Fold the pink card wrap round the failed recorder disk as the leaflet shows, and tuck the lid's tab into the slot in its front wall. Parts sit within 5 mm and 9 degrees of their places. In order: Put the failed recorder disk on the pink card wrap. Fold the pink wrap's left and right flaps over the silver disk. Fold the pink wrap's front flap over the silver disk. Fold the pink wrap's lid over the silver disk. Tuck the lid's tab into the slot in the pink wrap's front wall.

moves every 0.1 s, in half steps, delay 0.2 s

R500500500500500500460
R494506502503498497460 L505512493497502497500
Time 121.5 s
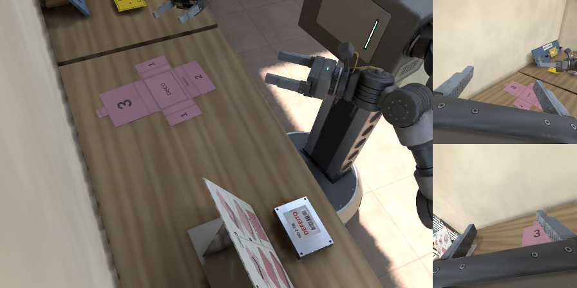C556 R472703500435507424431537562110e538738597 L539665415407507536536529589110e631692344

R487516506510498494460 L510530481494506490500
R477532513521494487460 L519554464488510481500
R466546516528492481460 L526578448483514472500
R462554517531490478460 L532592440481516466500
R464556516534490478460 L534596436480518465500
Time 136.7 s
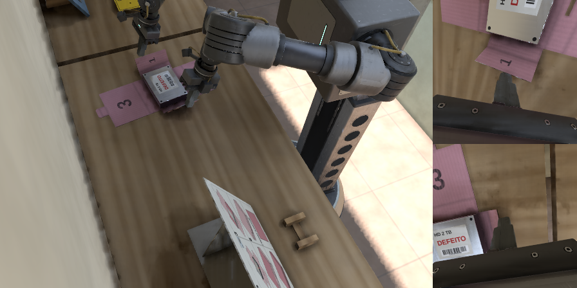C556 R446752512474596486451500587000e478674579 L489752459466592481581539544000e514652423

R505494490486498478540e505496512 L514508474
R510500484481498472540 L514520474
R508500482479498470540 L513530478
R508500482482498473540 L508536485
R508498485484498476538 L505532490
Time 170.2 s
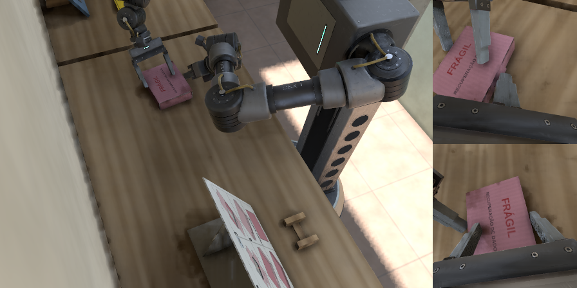C556 R465757486538576447413510452089e474669567 L486761496437572529568532566000e517701413

L496502498
L493502495
L490502495
R503506500 L490502495
hold
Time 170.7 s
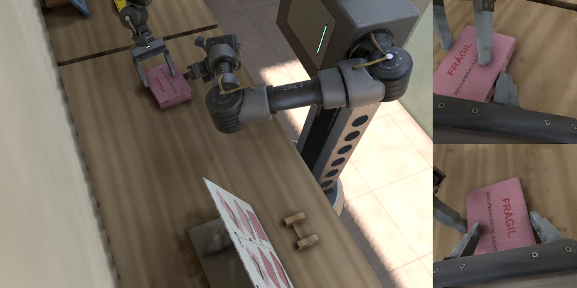C556 R465757487537576446413508452089e474669568 L485761495437572529568532566000e517701412

L493502495
hold
L497500497
L510496505
R500504500 L525490513
L533484519
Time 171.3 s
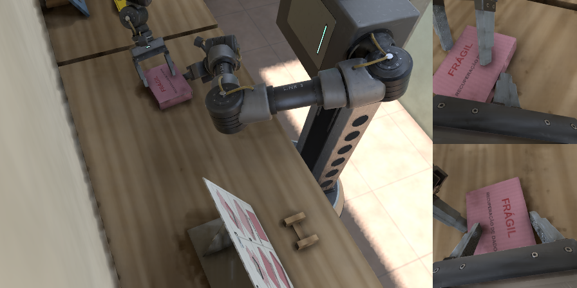C556 R465757487537576446413508452089e474669568 L485761495437572529568532566000e517700412

L529482517
L514488509
hold
hold
hold
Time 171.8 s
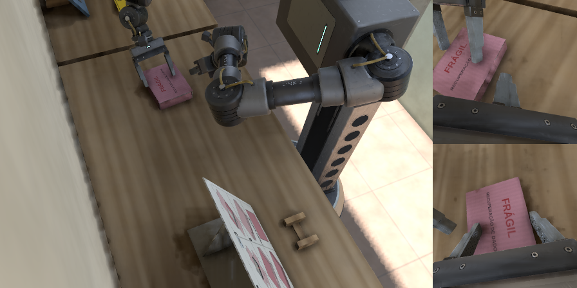C556 R465757486537576446413508452089e474670568 L490758498437572529568532566000e516700418

hold
R499498498 L505482496e491472505
R497488500500500503521 L509462489499502498540e484442506
R488458511501500507500 L517440477495506494540e476402500
R481434524502500511500 L521432466492512488540e482374486
R479432537503500521500 L520436456487516482540e485368468
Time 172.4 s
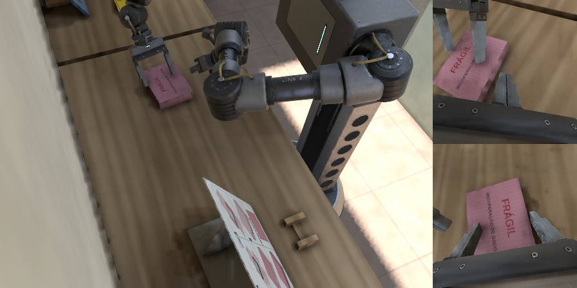C556 R464754487536577447413507452101e475667569 L492752496439573530569532565014e514691418

R482450543504502529500 L519450452484518479540e496382459
R480464544505502533500 L514462456486518478540e503408455
R483470541505502533500 L512470463488518481540e506442455
R485476540504502531500e527484548 L509480474491514484538e508464466
R485474534503502527500e524494545 L504484480494510490500e506468479
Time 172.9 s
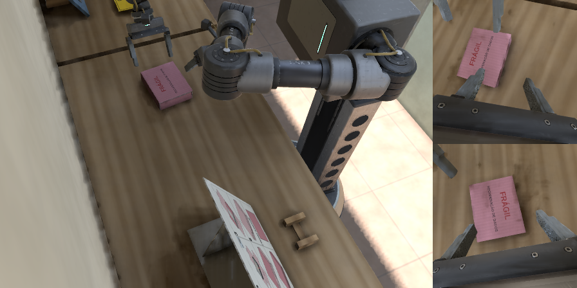C556 R459742497517584449413489453110e481656581 L496740486454584529582527551086e513666409

R491482526504500520500e516498531 L503492492
R495488518503500513500
R497494508501500507500 L502500499499500498500
hold
hold
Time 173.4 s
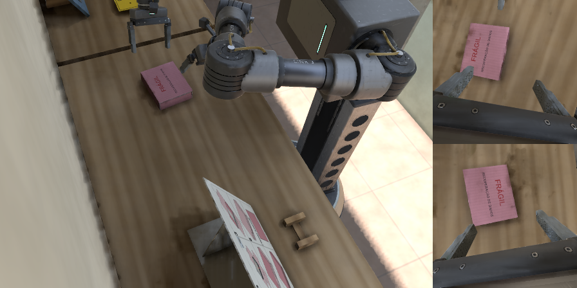C556 R457738503502587451415476453110e485655588 L497738483460587528585524547110e513661407

hold
hold
hold
R502500499
hold
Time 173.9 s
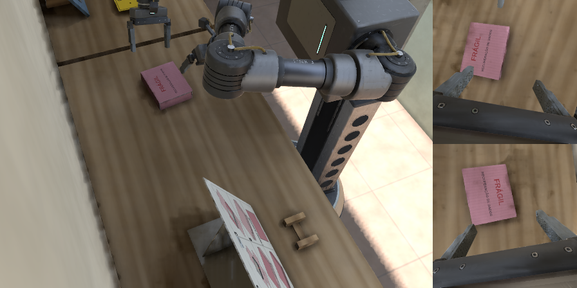C556 R457738503502587451415476453110e485655588 L496738483460587528585524547110e513661407

hold
R502498499
hold
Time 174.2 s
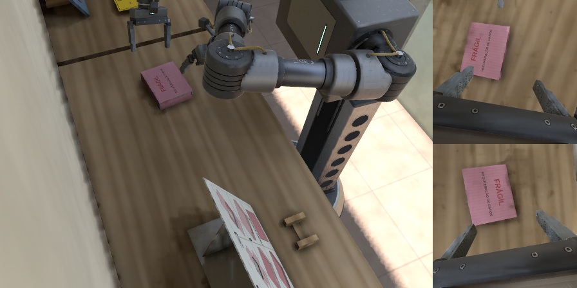C556 R457738503502587451415476453110e485655588 L496738483460587528585524547110e513661407

hold
hold
hold
hold
hold
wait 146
done
